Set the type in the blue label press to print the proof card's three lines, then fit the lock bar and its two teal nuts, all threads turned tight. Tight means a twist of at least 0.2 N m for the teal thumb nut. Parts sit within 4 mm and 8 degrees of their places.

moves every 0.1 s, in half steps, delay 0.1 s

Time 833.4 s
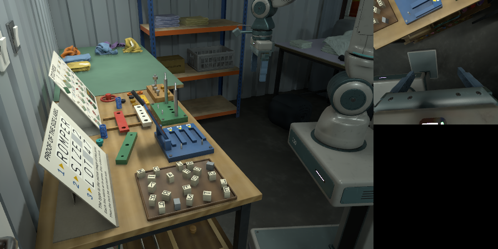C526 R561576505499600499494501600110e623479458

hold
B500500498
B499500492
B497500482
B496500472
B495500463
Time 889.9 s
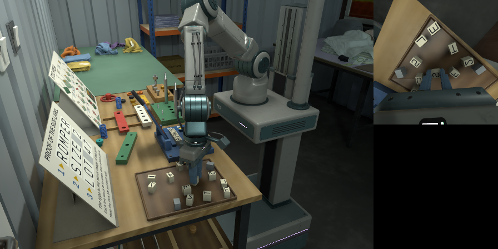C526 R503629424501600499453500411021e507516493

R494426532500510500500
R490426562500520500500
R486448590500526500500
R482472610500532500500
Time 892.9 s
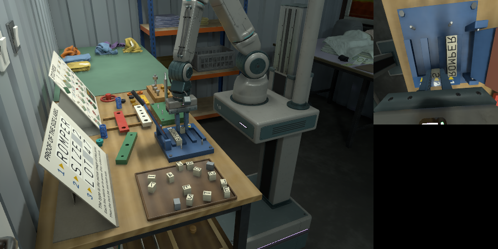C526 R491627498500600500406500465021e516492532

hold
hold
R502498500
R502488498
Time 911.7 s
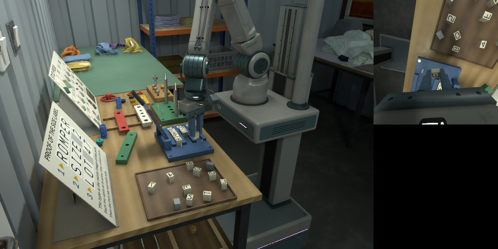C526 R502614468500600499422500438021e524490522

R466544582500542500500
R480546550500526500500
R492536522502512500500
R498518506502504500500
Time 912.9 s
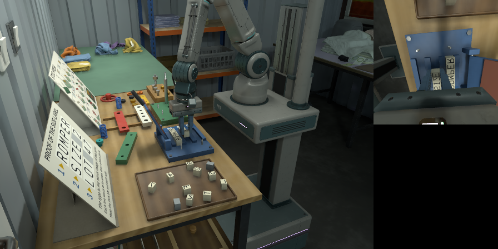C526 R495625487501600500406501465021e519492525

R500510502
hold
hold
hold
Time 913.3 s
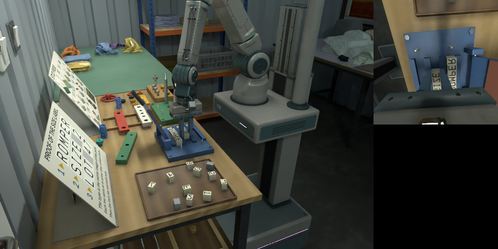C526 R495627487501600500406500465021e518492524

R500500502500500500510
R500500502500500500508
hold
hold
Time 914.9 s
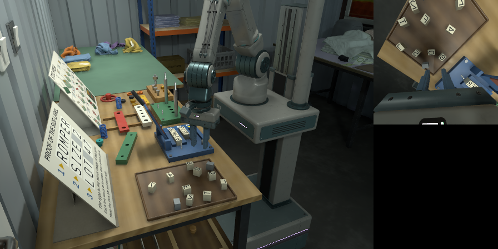C526 R506615440500600500416500554029e528498498

R464502370500572500500
R454502372498572500500
R448516384498568502500
R446540400498564502500
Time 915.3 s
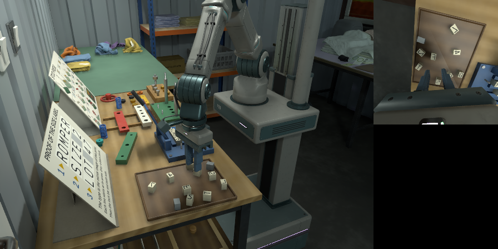C526 R500615416501600500448500585029e527509484

R456554426498550500500
R472548460498530500500
R486530486
R494512498498504502500
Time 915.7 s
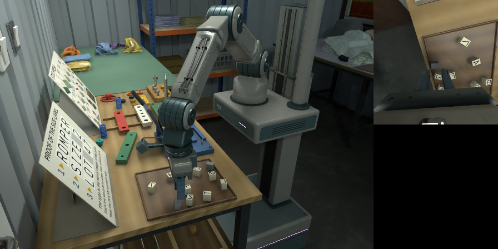C526 R491624400501600500481500598029e524526471

hold
hold
hold
hold
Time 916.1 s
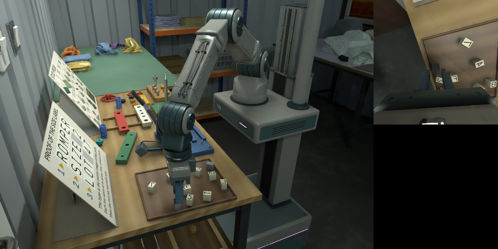C526 R490626400500600499483501598029e524527471

R500510502
R500518502
R500524502
R500520500
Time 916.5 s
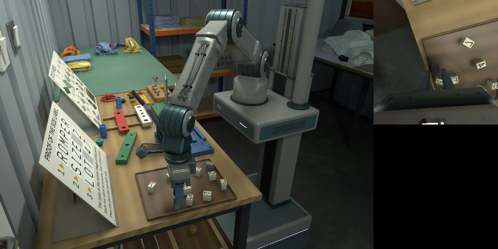C526 R490628400500600499482501598029e524528470

R500514500
R500508500500498500471
hold
hold
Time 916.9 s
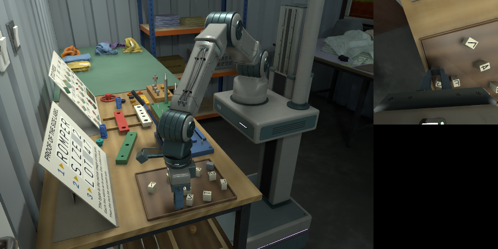C526 R490631400500600499482501598021e523529470

hold
R500500500
R500490500
R500472504500502498500
R502440518500512500500
R502418540500524500500
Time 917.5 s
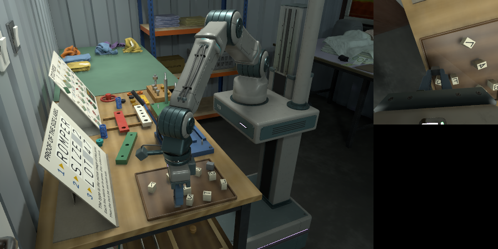C526 R490625401500600499485501599021e524525472

R506426574500538500500
R508452606500552500500
R510478626500560500500
R510492632500562498500
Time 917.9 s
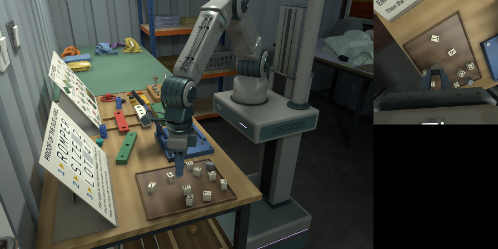C526 R492614417500600499514501599021e528511481

R510500632502562498500
R508500632502562498500
R510498632502560500500
R510498632500560500500
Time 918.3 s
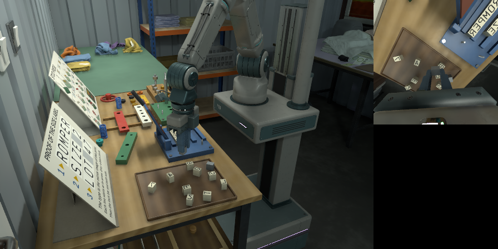C526 R494614448500600499560501580021e536495498

R510500632500562500500
R508504628502562498500
R508520612502556498500
R506536588502546500500
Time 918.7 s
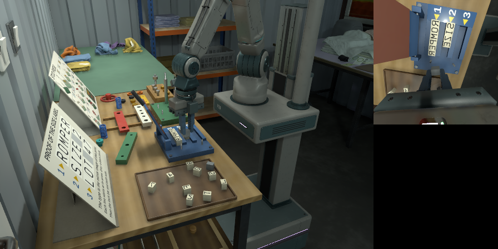C526 R496616474501600499588500547021e539488509

R504540554502528500500
R502532524500514500500
R500518506
hold
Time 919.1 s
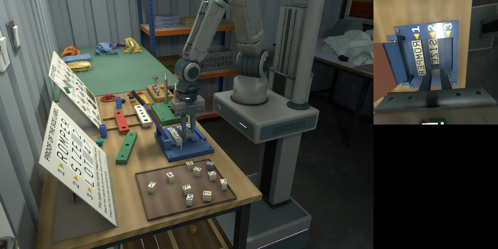C526 R497622482500600499594500534021e537489508

hold
R500500500
hold
R498504502
R498510504
R498512504
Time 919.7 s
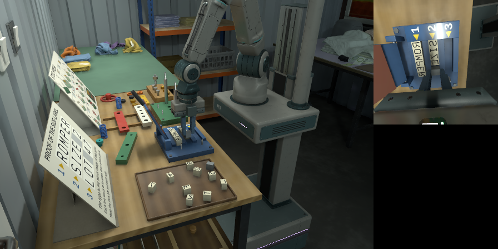C526 R497623482500600499594500535021e536490508

R500510502
R500512502
R498516504
R498514504
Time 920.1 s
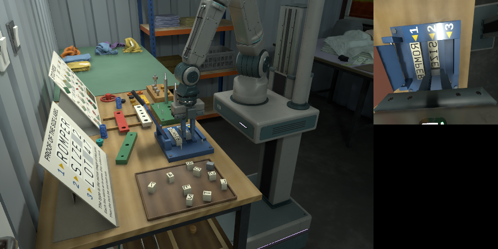C526 R497625482500600499594500535021e535491506

R498510502
hold
hold
R500502500500500500510
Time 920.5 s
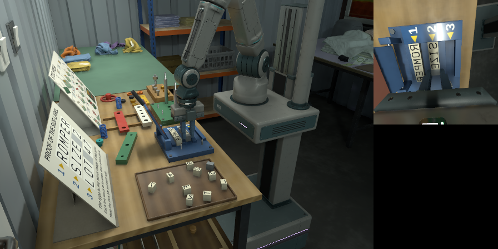C526 R496627483500600499594500535021e533492505

R500502500500500500508
hold
hold
R500496500
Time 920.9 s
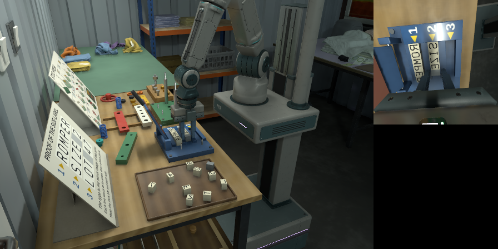C526 R496627483500600499594500535029e533492505

R500488500
R502478494
R510468472
R518464446
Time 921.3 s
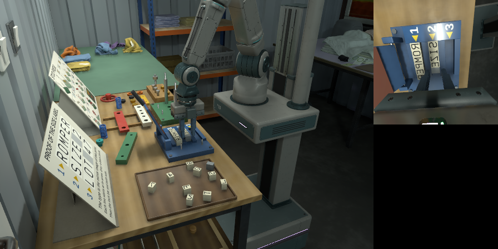C526 R497623481500600499594500535029e536490506

R524476416
R526490396
R524500382500498500500
R522500378500492500500
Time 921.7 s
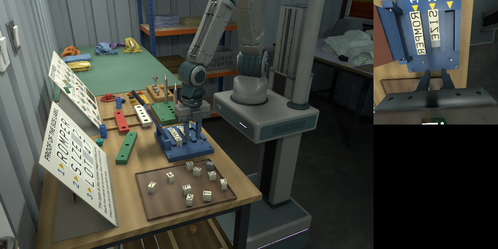C526 R502620460500600499594500535029e542493499

R514500378500476500500
R508500376500456500500
R502500376498438500500
R496500376498428500500
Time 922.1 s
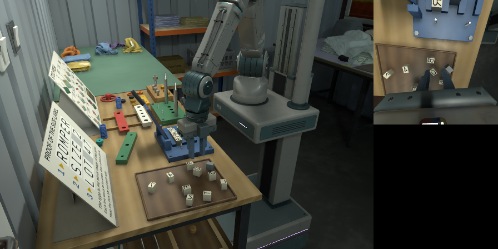C526 R504620435501600500580500560029e541501486

R488500376498424500500
R482504380500424500500
R482514396500432500500
R482524420498442500500
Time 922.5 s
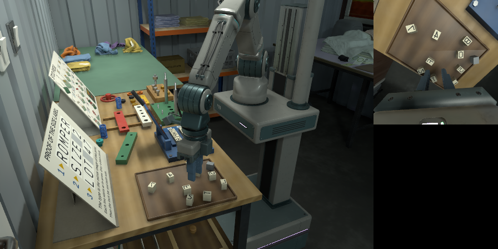C526 R501620413501600500543500590029e536510478

R488528452498464500500
R494524480498482500500
R498514494
hold
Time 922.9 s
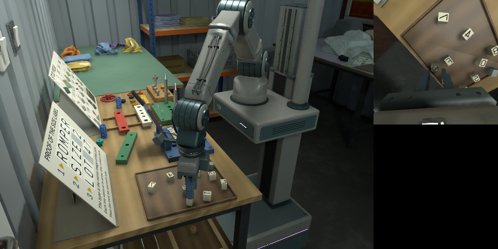C526 R499626404501600500521500598029e531521471

hold
hold
R500508500
R500518500
R500522500
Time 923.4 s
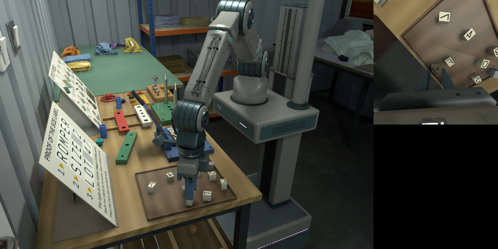C526 R499627403501600499521501598029e531522471

R500522500
R500516500
R500510500500500502471
hold
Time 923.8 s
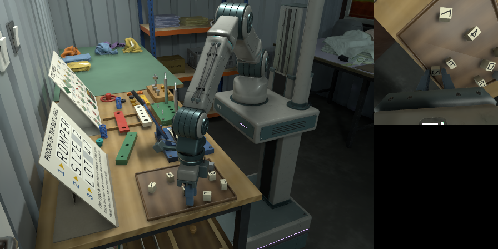C526 R499631403501600499521501598029e530524470

hold
hold
R500498502
R500490502
R500474502500502500500
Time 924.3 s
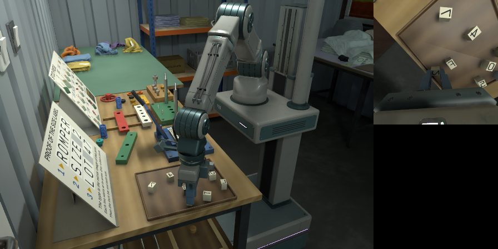C526 R499631404500600499521501598021e531523470

R498446514500508500500
R500424532500514500500
R498426564500526500500e510428558
R498446594500536498500e512424566
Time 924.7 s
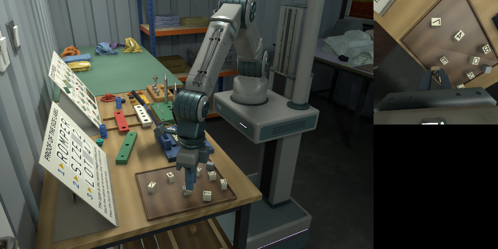C526 R499617410500600499532501595021e533513477

R498472616500542498500e516428568
R500488622502544500500
R498498624502546500500
R496500624500546498500
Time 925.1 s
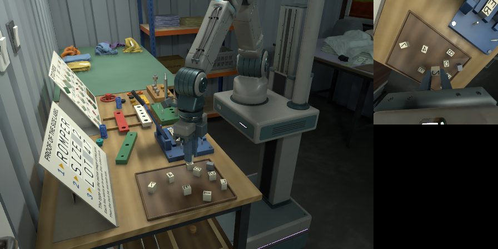C526 R499614432500600499556501583021e536502488

R496500626500546498500
R496500624502544500500
R498502622502544500500
R498508618502544500500
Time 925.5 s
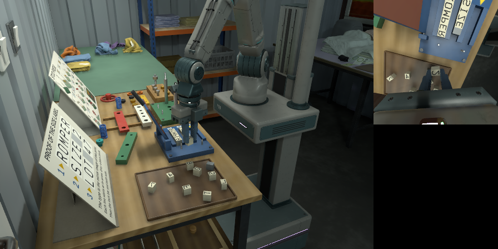C526 R498614457500600499580501560021e539492500

R498526602502540500500
R498544578502532500500
R498546546500520500500
R500534520500510500500
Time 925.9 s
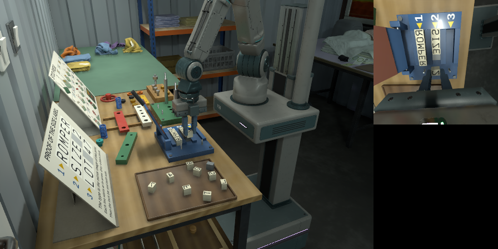C526 R498620477500600500593500537021e539489507

R500516506
hold
R500500500
hold
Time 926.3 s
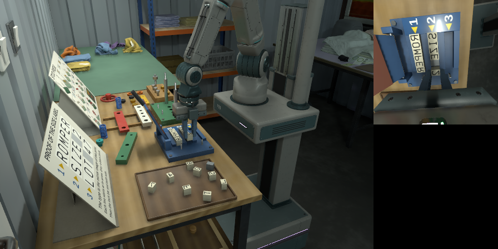C526 R498624478500600500594500535021e537491505

hold
R500502502
R498506504500498500500
R498512504
R498516504
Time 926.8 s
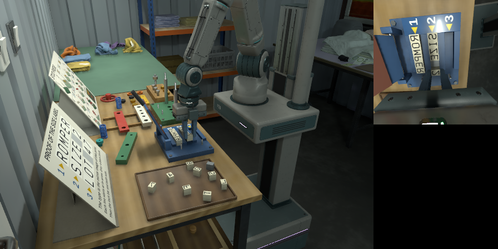C526 R498625479500600500593500536021e536491505

R498514504
R498510504
hold
hold
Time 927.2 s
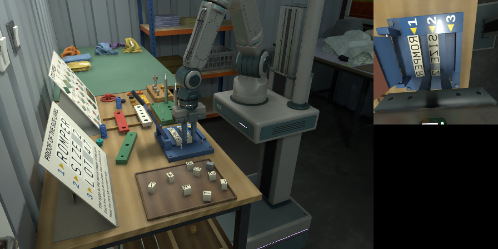C526 R498627479500600500593500536021e534492504

hold
R500500500500500500510
R500500500500500500508
hold
hold
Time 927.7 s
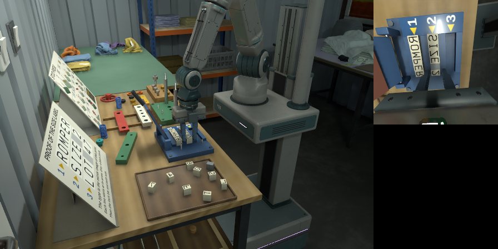C526 R498627479500600500593500536029e534492504

R502492498
R502480496500496500500
R510460478500484500500
R520440450500464500500
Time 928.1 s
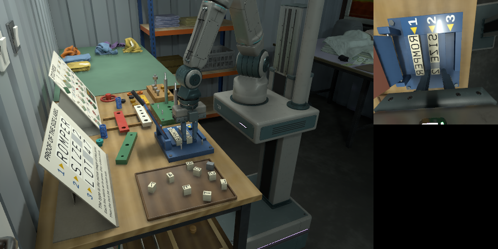C526 R498624478500600500593500538029e537491506

R534442418500444500500
R544466394500432500500
R550490380500426500500
R554498374500422500500
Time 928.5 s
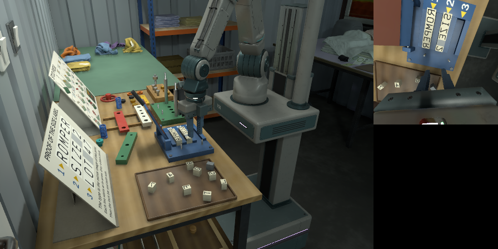C526 R505615460500600499570501572029e542490503

R554500374500422500500
R554502374500424500500
R550518382500426500500
R544542396498432500500
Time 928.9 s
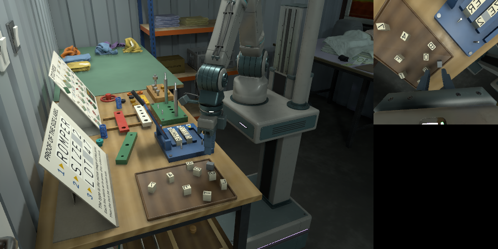C526 R515615437500600500528500596029e542495494

R532554424498448500500
R518548458498470500500
R506530484500486500500
hold
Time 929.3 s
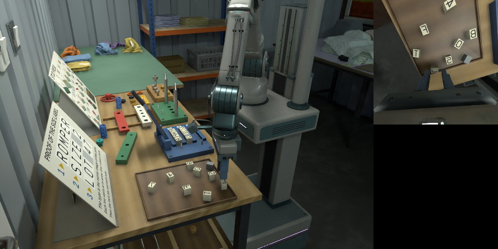C526 R522625420500600500489500599029e540506481

hold
hold
hold
R500500500
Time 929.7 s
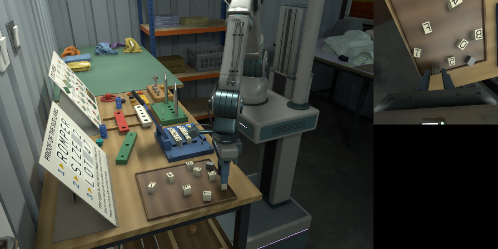C526 R522626420500600500488500599029e540506481

R500504500
R500512502
R500520502498502500500
R500522502
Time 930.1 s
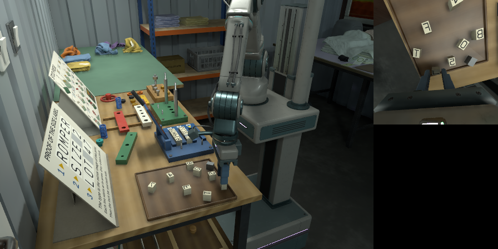C526 R522627420500600500488500599029e540507480

R500518500
R500512500
R500506500500500500471
hold
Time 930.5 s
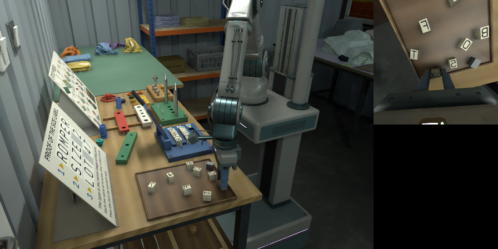C526 R522631420500600499489501599027e539508479

R500500500
hold
R500494500
R500482500
R498456510500492500500
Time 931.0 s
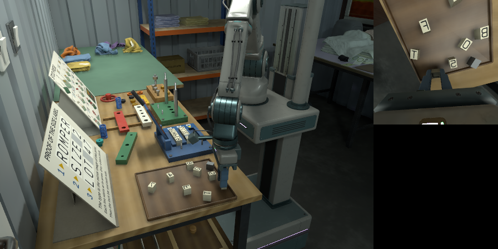C526 R522629420500600499489501599021e539508480

R492426528500478500500
R484420558500460500500
R474440592502440500500
R468468614502426500500
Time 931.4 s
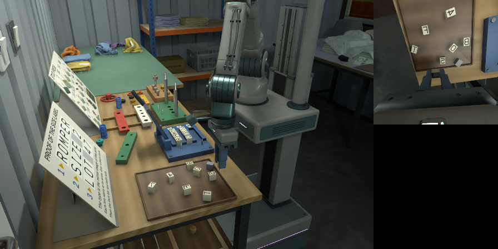C526 R520617429500600498468501595021e539500489

R464488624502422498500
R464498628502420500500
R464500628502420500500
R466500628502420500500
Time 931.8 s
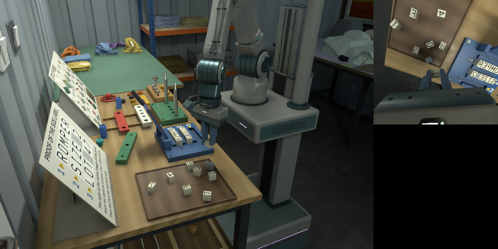C526 R512614458500600499418501557021e534489511

R464500628502420500500
R464500628502420500500
R464500630500420500500
R468514620500424500500
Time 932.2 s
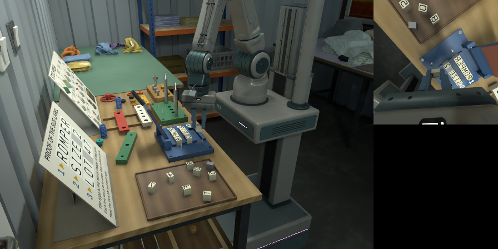C526 R506614481500600499401500511021e534485523

R474536602502430500500
R480546570502448500500
R488542538500470500500
R496526516500488502500
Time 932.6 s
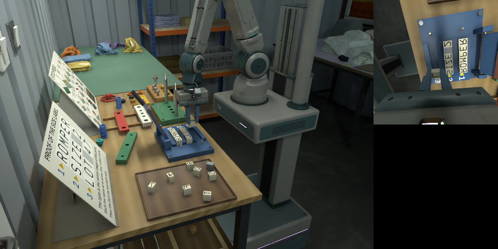C526 R501621500501600499405501468021e530485532

R500512504
hold
hold
R500504500
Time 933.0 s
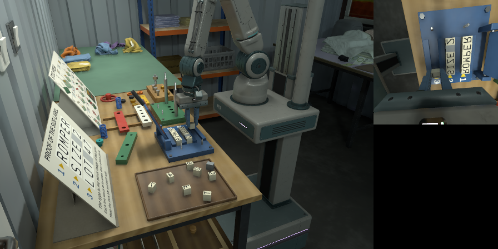C526 R500624501500600499406500465021e527487531

R500508502
R500514504
R498516504
R498514504
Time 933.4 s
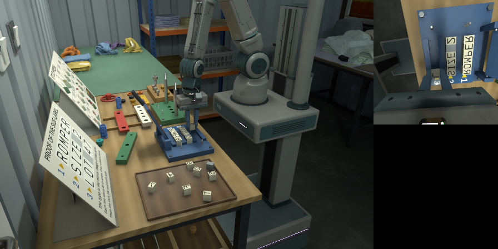C526 R500626501500600499406500466021e524488530

R498510502
hold
hold
R500502500500500500510
R500502500500500500508
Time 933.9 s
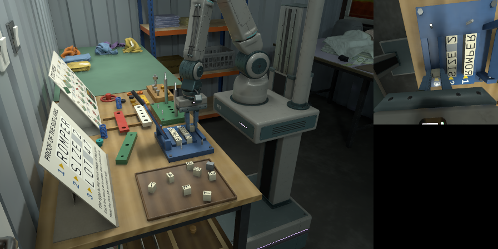C526 R500627501500600499406500465021e523488529

hold
hold
R500496500
R500488498500502500500
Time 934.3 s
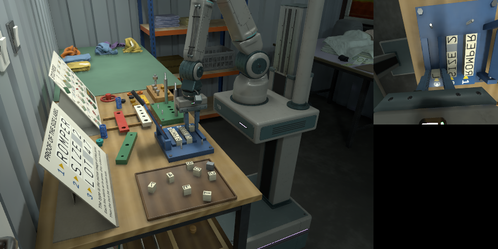C526 R500628501500600499406500465029e523489529

R504478494500504500500
R512468474500512500500
R520464450500522500500
R526474418500530500500
